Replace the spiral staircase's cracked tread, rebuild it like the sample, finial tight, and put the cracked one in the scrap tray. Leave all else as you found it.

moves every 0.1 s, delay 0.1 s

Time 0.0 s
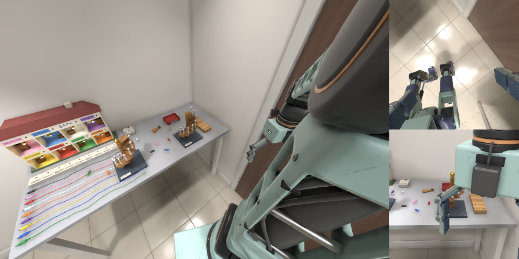C542 R570608331500600500598500521138e527500264

hold
R500496501500505500500
R499490502500512500460
R498487505500517500460
R497487508500518500460
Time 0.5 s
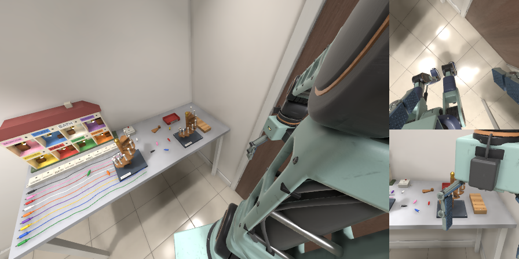C542 R570606332500600500600500510128e527500264

R496489511500519500460
R495491512500519500460
R495492513500519500460
R494494514500518500460
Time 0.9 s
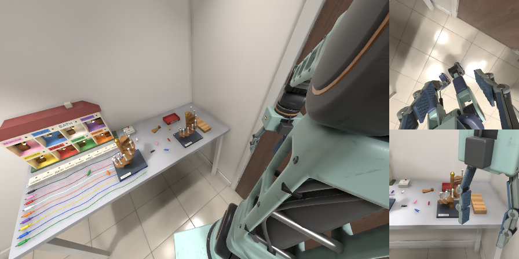C542 R568601336500600500598500481071e527500264

R494495515500518500500
R494496515500519500500
R495498515501519500500
R495499515501519500500
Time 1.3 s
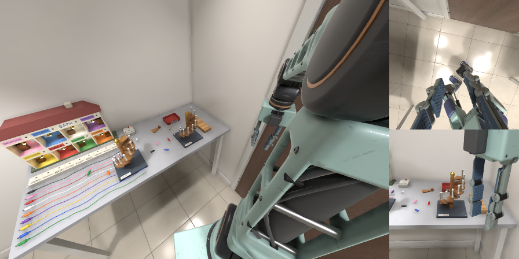C542 R566599343500600500589500454039e528500268

R494499515500518500500
R494500515500519500500
R494502515501519500500
R494503514501518500500
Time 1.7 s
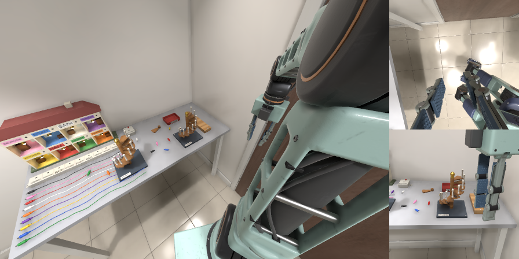C542 R563599349500600500572500431039e530501272

R495503515500518500500
R495504515500519500500
R495506514500519500500
R495507513501519500500
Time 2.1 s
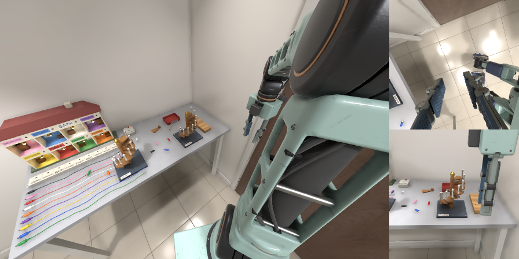C542 R561600355500600499550499414039e532501277

R495509512501518500500
R496509511501517500500
R497507508500512500500
R499502504500506500500
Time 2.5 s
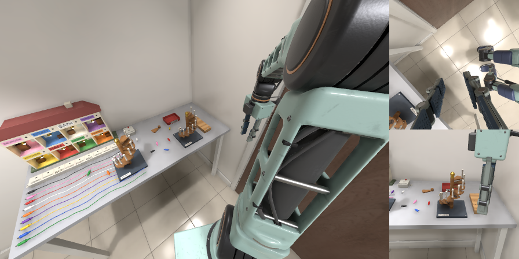C542 R559604360500600500526500404039e533502282

R500500500
R500500499
hold
B503500503
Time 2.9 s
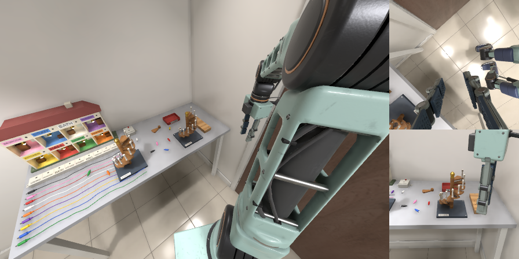C542 R558604361500600500523500403039e533503283

B512499510
B524498520
B536497531
B546496539
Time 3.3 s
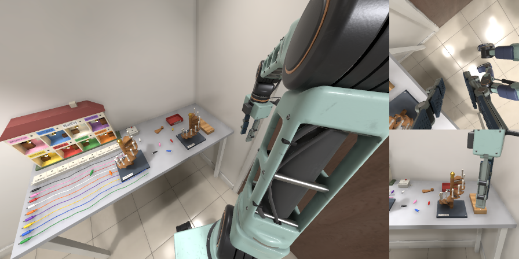C542 R558604361500600500523500403039e534503281

B554496546
B560496551
B564497554
B565497555
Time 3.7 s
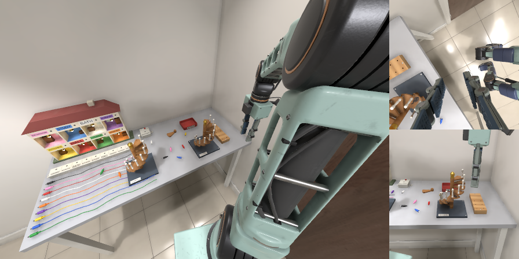C542 R558604361500600500524500403039e534503279

B564497555
B560496552
B555496547
B547497540
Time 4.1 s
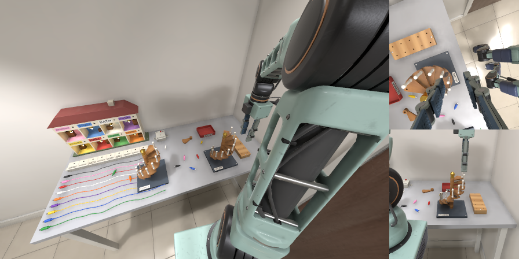C542 R558604361500600500524500403039e534503279

B537498532
B526498523
B514498513
hold
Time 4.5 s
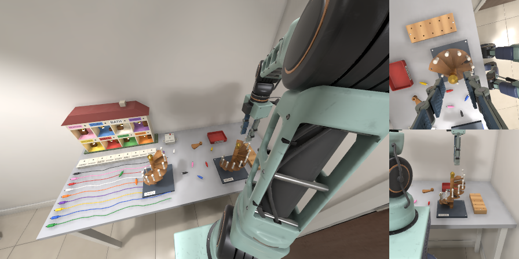C542 R558605361500600499524499403039e534503282

hold
hold
hold
hold
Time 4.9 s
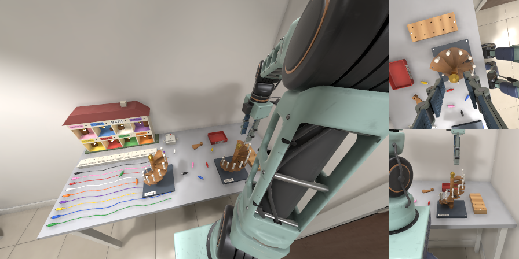C542 R558604361500600500524500403039e533503283

hold
R496506500
R493512500
R491516500
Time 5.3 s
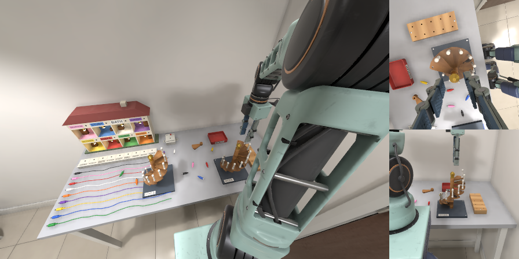C542 R557606361500600500523500403039e533503283

R492517499
R494516499500500501500
R496514500
R498511500
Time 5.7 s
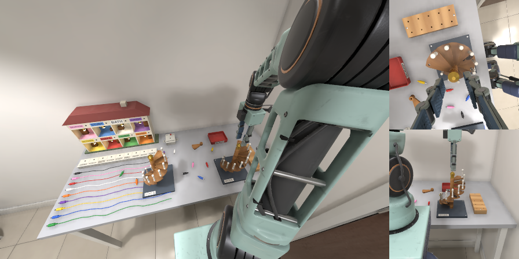C542 R554613360500600500523500403039e534503285

R499507500
R500505500
R500505500
R500508500
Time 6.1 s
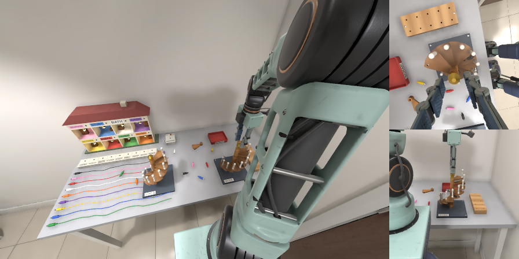C542 R554616361499600500523500403039e534504286

R500510500
R500512500
R500513500
R500509500
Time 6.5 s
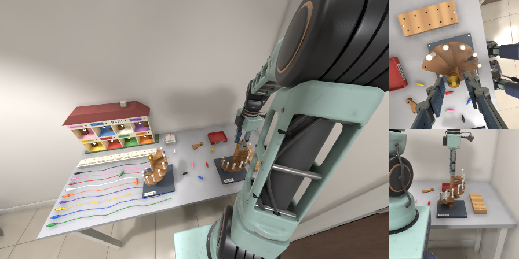C542 R554621360499600500523500403039e535504288

hold
hold
R500499500500500500461
hold
R500500500
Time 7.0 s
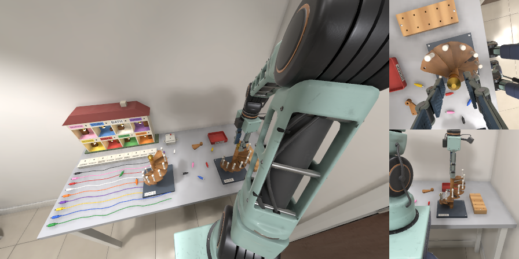C542 R554622361499600500523500403039e535505290

hold
hold
hold
hold
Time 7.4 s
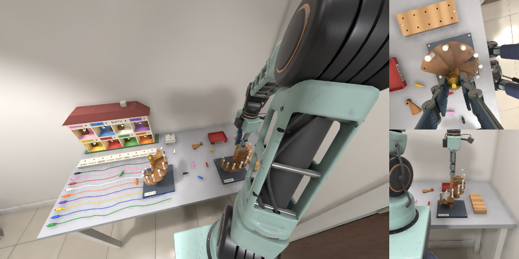C542 R554622361499600500523500403023e535505290

hold
R500500500500477500500
R500500500500454500500
R500500500500445500500
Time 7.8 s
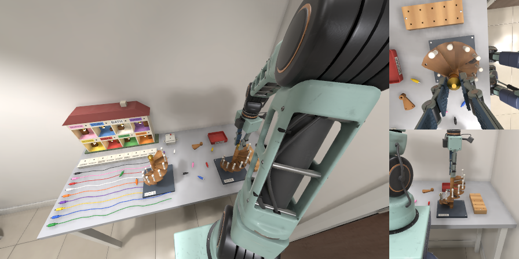C542 R554622361499600500545500411023e535505289

R500499500500445500500
R500499500500444500500
R500499500500444500500
R500499500500444500500
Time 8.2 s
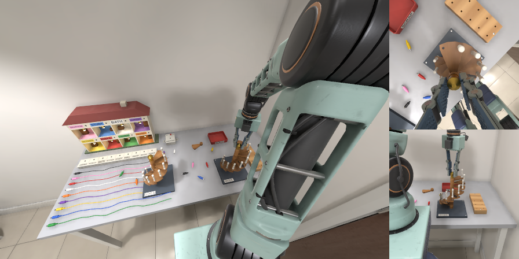C542 R554622360500600500596500473023e537504289

R500499500500444501500
R500499500500444501500
R500498500500445500500
R499498500500445500500
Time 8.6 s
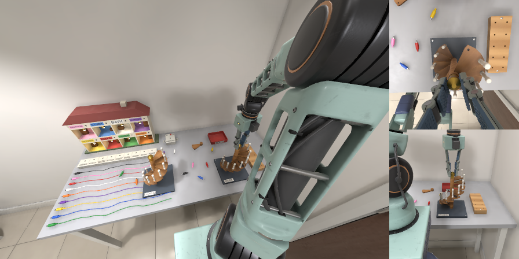C542 R554622360500600500585500553023e538505288

R499498500500444500500e508501498
R499498500500444500500
R499498500500445500500
R499498500500445500500
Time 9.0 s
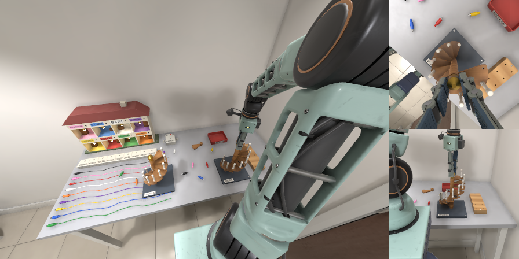C542 R554622360500600500518500598023e541505287

R499498500500444500500
R499497500499444500500
R499497500499447500500
R499497499500457500500
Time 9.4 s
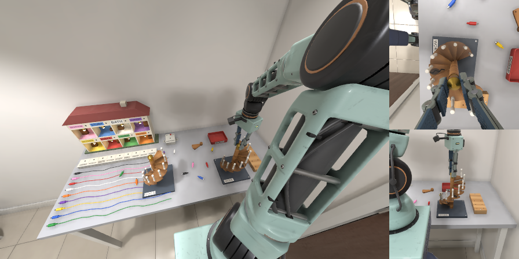C542 R554622360500600500440500580023e543505287

R499497499500468500500
R499497499500482500500
hold
hold
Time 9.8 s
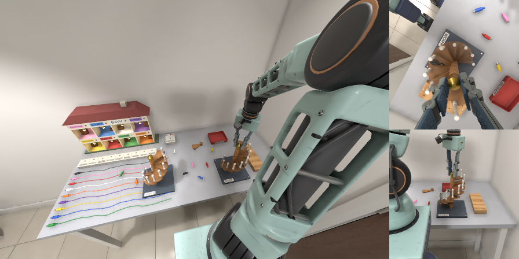C542 R554622360500600500414500550023e544505286

R500497499500500500510
hold
hold
hold
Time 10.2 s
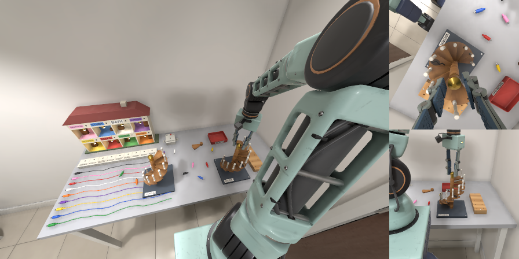C542 R554621360500600500413500550033e544505286

R500501500500504500500
R499501500500523500500
R499500500500544500500
R500500500500554500500
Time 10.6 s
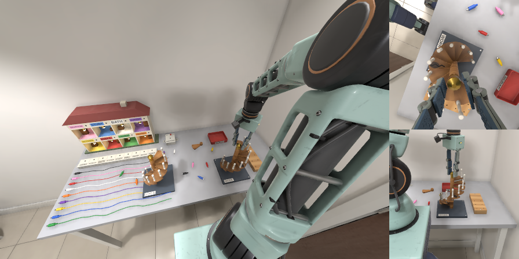C542 R554622360500600500427500569033e544505286

R501500500500556500500
R501500500500556500500
R500500500500555500500
R499500500500555500500
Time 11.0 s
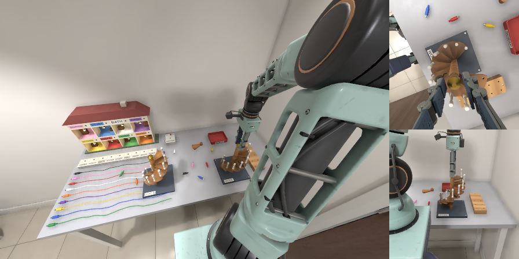C542 R554622361500600500502500600033e541505287

R500500500500554500500
R500500500500554500500
R500500500500555500500
R500500500500556500500
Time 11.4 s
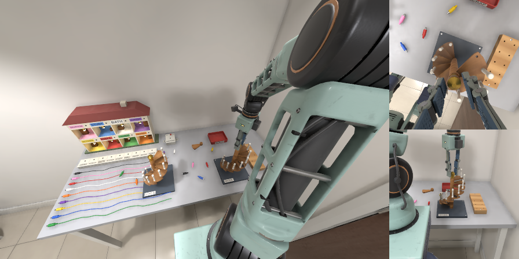C542 R554622361500600500574500567033e539504288

R500500500500555500500
R500501500500555500500
R500501500500556500500e500500501
R500500500500555500500
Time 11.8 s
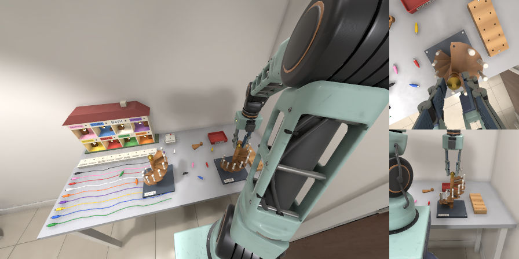C542 R554622361500600500599500490033e537504288

R500500500500555500500
R499500500500555500500
R500500500500555500500
R500500500500555500500
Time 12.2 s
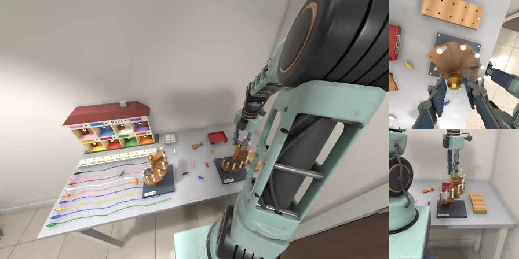C542 R554622360500600500560500420033e536504289

R500500500500555500500
R500500500500555500500
R500500500500555500500
R500501500500555500500
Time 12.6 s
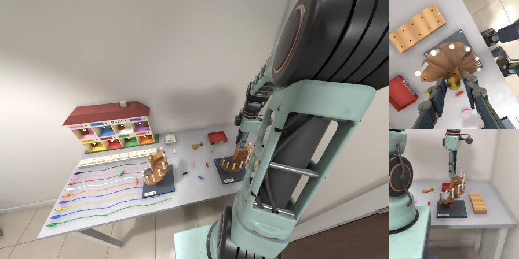C542 R554622361499600500482499402033e534504290

R500501500500555500500
R500500500500556500500
R500500500500554500500
R500500500500544499500
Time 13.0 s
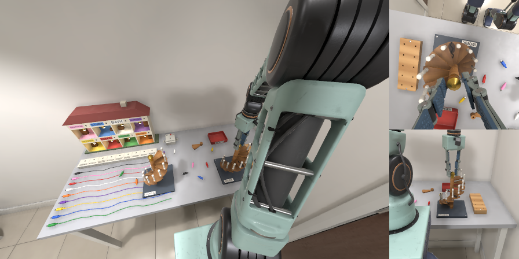C542 R554622361499600500415499447033e532504290

R500500500500531499500
R500500500500516500500
R500500500500506500500
R500500500500501500500
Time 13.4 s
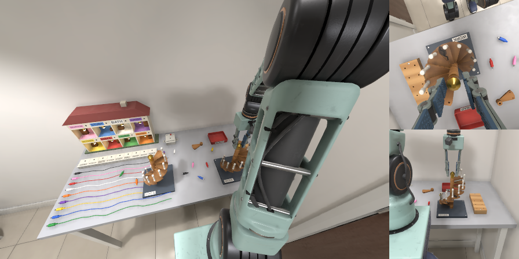C542 R554622361499600500401499483033e531504290

R500500500500499500467
hold
R500500500500500500500
hold
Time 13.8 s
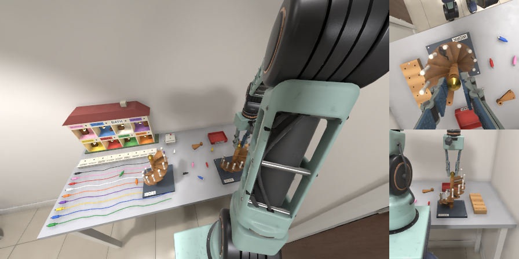C542 R554622361500600500401500483024e531504290

hold
hold
R500500500500496500500
R500500500500477500500
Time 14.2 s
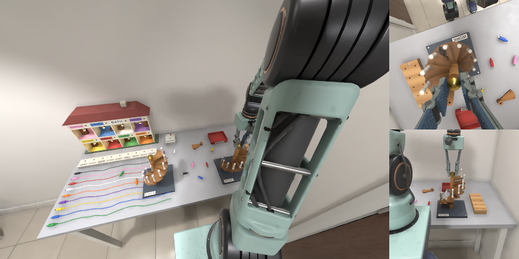C542 R554622361500600500401500483023e531504290

R499500500500456500500
R499499500500447500500
R499499500500446500500e507500497
R499499500500445500500
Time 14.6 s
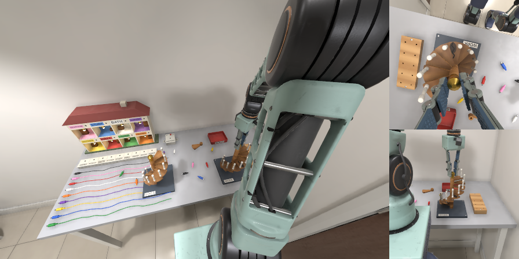C542 R554622360500600500431500427023e532504290

R500499500500445500500
R499499500500445500500
R499499500500444500500
R499499500500444500500
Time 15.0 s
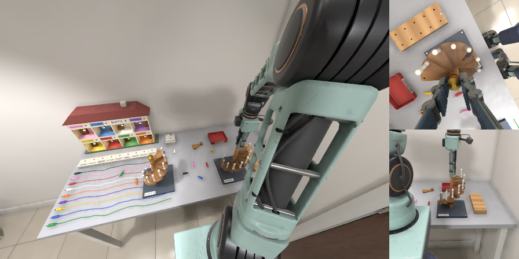C542 R554622361500600500506500400023e534504289

R499499500500444500500
R500498500500445500500
R500498500500445500500
R500498500500445500500
